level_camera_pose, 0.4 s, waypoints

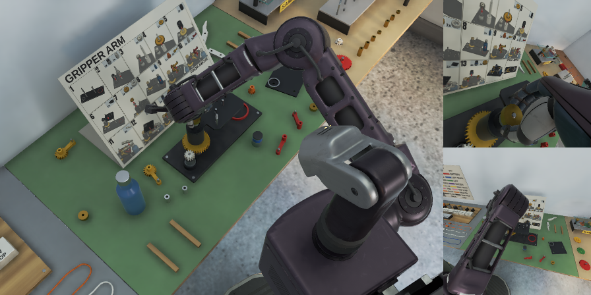R -70 853 620, 0 100 -1, 22 1 98, 30, tips 14 18 105, 21 61 106, 6 61 105, -9 36 47, -18 35 43. Base. Camera 1022, 0 85 53, 100 0 0
R483713405500600499522501598030t500500500i500500500m500500500r500500500l500500500 B500500500

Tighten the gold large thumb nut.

R483713405500600500454500589036t499498500i500503500m500503500r500500501
